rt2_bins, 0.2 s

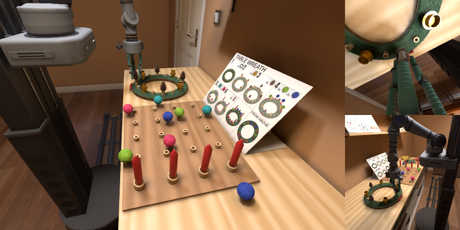R 316 309 91, 0 0 -100, 21 -98 0, 37. Base. Camera 309 -669 457, 20 80 -56, 97 -23 3

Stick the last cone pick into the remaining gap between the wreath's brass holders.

0 128 128 121 128 128 128 188 128 128 128
